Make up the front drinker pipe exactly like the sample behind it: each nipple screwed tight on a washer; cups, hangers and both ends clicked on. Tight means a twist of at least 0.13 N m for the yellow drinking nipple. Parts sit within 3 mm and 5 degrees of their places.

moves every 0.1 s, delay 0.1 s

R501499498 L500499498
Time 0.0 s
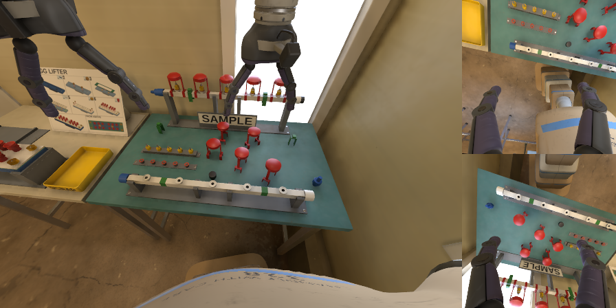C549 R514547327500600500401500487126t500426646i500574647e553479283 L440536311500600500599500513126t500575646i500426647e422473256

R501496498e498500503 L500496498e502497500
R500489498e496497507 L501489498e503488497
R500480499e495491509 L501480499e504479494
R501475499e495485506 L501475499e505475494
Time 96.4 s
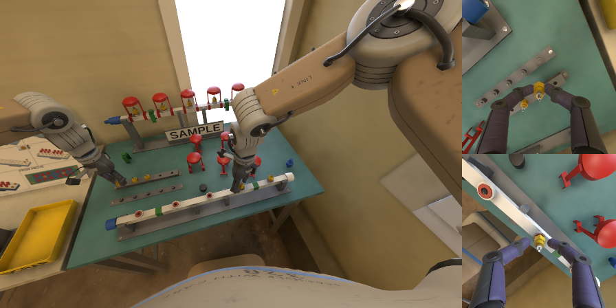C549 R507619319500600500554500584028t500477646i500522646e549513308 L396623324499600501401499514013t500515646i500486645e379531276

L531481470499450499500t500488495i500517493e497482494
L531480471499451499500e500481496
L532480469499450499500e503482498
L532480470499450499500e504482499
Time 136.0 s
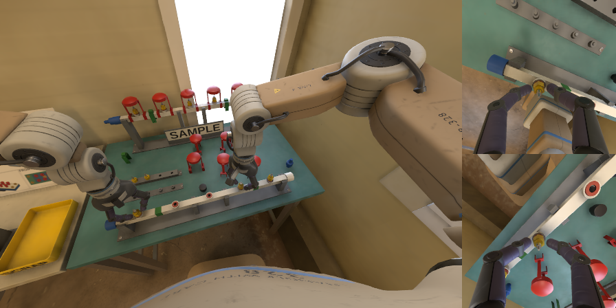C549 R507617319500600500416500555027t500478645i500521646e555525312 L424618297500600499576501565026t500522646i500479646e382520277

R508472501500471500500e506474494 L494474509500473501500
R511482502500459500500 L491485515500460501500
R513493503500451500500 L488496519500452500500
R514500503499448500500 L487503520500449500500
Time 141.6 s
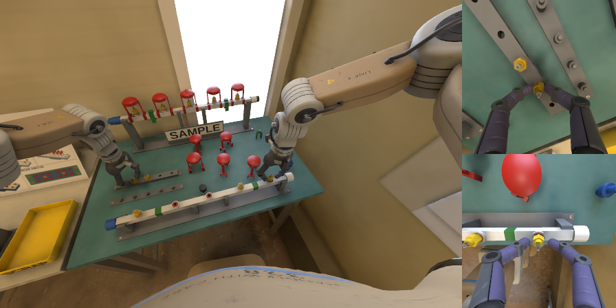C549 R535618326500600500598500522029t500477645i500523646e577517310 L397638338501600500474500404015t500516646i500484647e396545288

L501490497t500488495
L502481497i500517493
L505475495
L510472492
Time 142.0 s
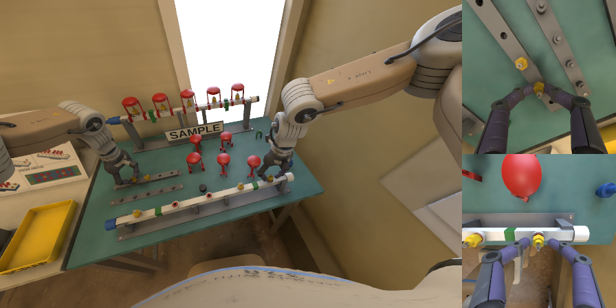C549 R535618326500600500598500522029t500477645i500523646e577517310 L397633338501600500474500404012t500515645i500486646e394541287

L519469486
L528467482500501500500e491474494
L535468478500502500500e496469495
L540471474499502500500e503470498
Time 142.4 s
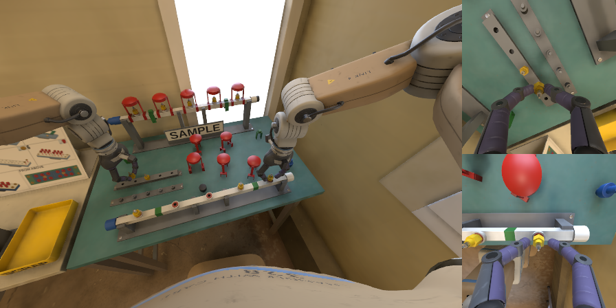C549 R535618326500600500598500522029t500477645i500523646e577517310 L406621332500600501473501404012t500515645i500486646e389530284

L543477472e507475500
L544483472499501500500e510484503
L545487472499502499500e513484504
L547487471499502499500e516486506
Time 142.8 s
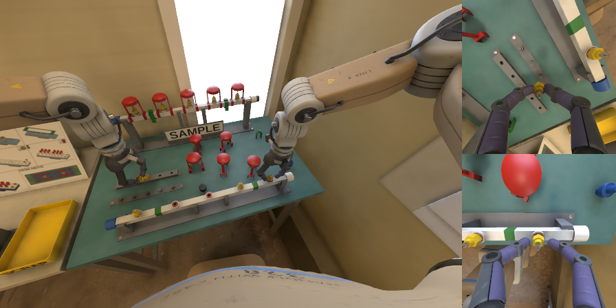C549 R535618327500600500598500522029t500477645i500523646e577517310 L423612321500600501471501404012t500515645i500486646e391521284

L547488470499502499500e520489508
L546489471
L544490473499502500500
L539493476
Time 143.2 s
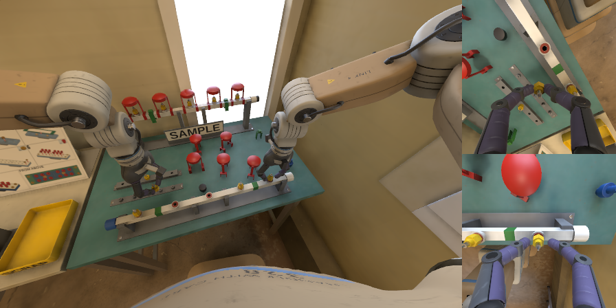C549 R535618327500600500598500522029t500477645i500523646e576517310 L440609311500600501469501405012t500515645i500486646e397518286

L527502483
L513510490
L504510495
L501506498
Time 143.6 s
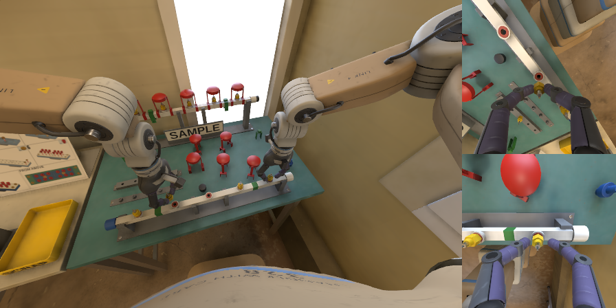C549 R535618327500600500598500522029t500477645i500523646e576517310 L451610304500600500467500405012t500515645i500486646e404519290

L500502499
hold
hold
hold
hold
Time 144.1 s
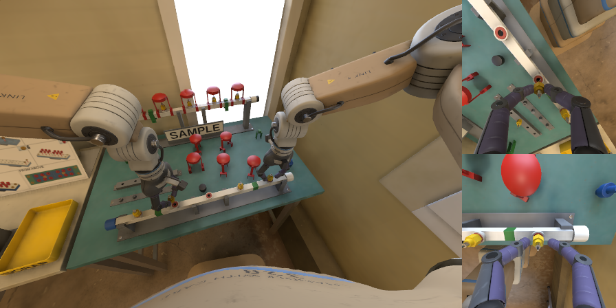C549 R535618327500600500598500522029t500477645i500523646e576517310 L451611304500600500467500405012t500515645i500486646e405520290

L499499499
L499499500
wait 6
L500500498
L500503498
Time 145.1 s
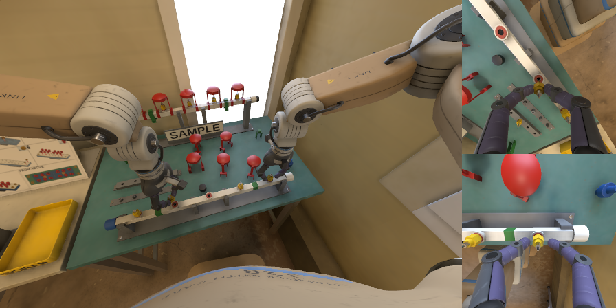C549 R535618327500600500598500522029t500477645i500523646e576517310 L451611304500600500467500405012t500515645i500486646e404520290

L500504499
L500504499
L500505499
L501505499
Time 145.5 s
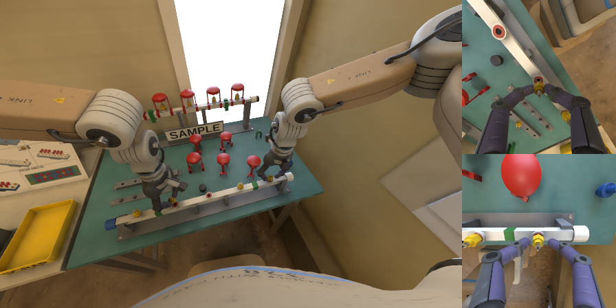C549 R535618327500600500598500522029t500477645i500523646e576517310 L451614304500600500467500405012t500515645i500486646e405522290

L501505499
L500504498
L500504498
L500504499
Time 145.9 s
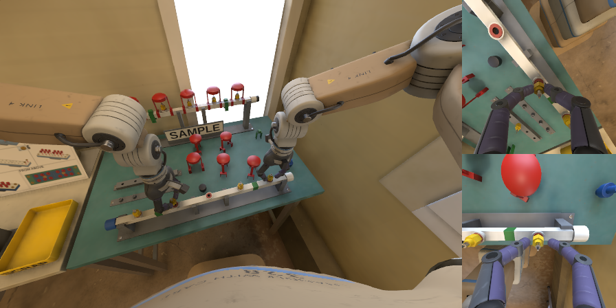C549 R535618327500600500598500522029t500477645i500523646e576517310 L451616304500600500467500405012t500515645i500486646e405524291

L500504499
L500503499
L500503499
L500502499
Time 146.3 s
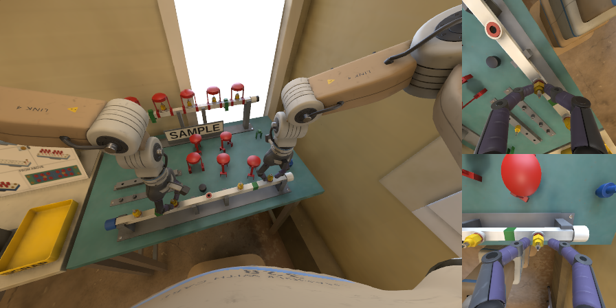C549 R535618327500600500598500522029t500477645i500523646e576517310 L451618304500600500467500405012t500515645i500486646e405525291

hold
hold
R499499499t500503500i500496500 L500499499501525500500e502496500
L500499499501549500500
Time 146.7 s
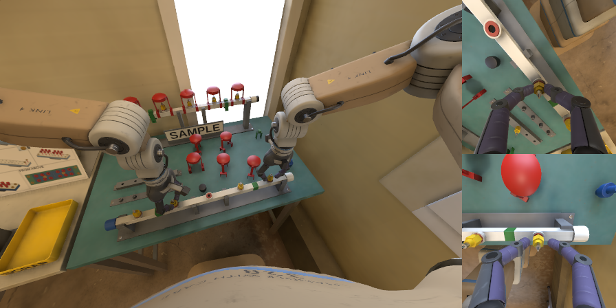C549 R535618327500600500598500522029t500477645i500522646e576517310 L451619304500600500465500406012t500515645i500486646e405525291

R499499499500504500500t500504500i500495500 L500499498500560500500e503490499
R500498500500510500500t500504500i500495500 L500499498500561500500
R500498500500528500500i500495500 L499499498500561500500
R500498499500547500500t500503500i500495500 L499499499500560500500e505493500
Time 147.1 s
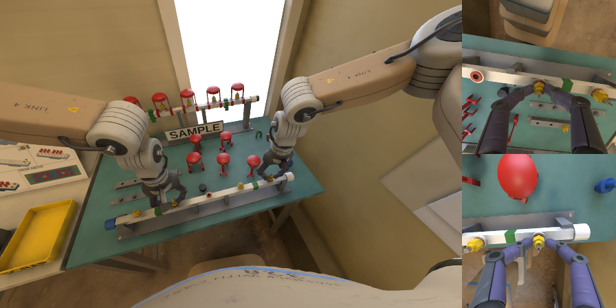C549 R534618327500600500599500512018t500482645i500517646e576517310 L451618304500600500407500464012t500515645i500486646e407521291

R500499498500558500500t500504500i500498500 L499499499500562500500
R500499498500558500500t500502499i500495498 L499499499500560500500
R500499498500558499500t500507497i500488495 L500499499500561500500e507491499
R500499499500559499500t500511495i500481492 L499499499500561500500
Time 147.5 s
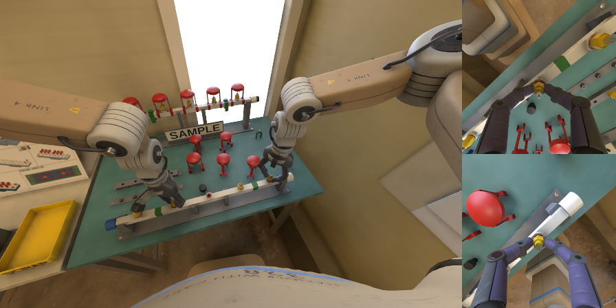C549 R534618327500600500571500430015t500483645i500515646e579522311 L451619304500600500418500558012t500515645i500486646e409517290

R499499499501560500500t500512495i500482492e501507501 L499499499500562500500
R499499499501558500500i500482492 L500499499500560500500
R500499499500559500500 L500499499500561500500e508491499
R500499499500559500500 L500499499500561500500
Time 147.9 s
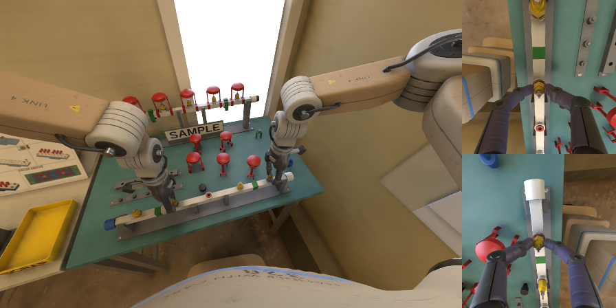C549 R534618327500600500494500400013t500484645i500514646e580525312 L451618304500600499492501600012t500515645i500486646e411513290

R500498499500559500500e498500500 L500499499501562500500
R500499499500558500500 L500499499501560500500e501499500
R500498499500559500500e498499500 L500499499500561500500
R500498499500558500500e498500501 L500499500500560500500e499502501
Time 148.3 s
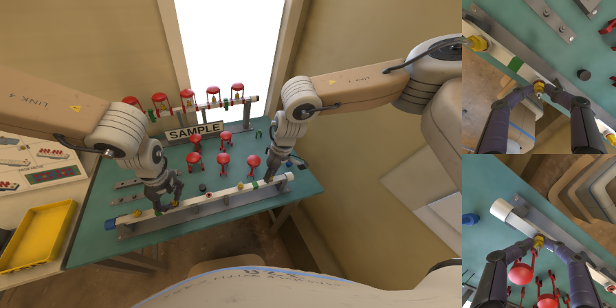C549 R534618327500600500429500430013t500484645i500514646e580525312 L451618304500600500563500578012t500515645i500486646e413511289

R500499499500559500500 L500499499500562500500
R500499499500559500500e500503501 L500499499500561500500
R500499499500559500500e498499500 L500499499500561500500t500488495i500516494e498503501
R500498499500560500500 L500499499500562500500
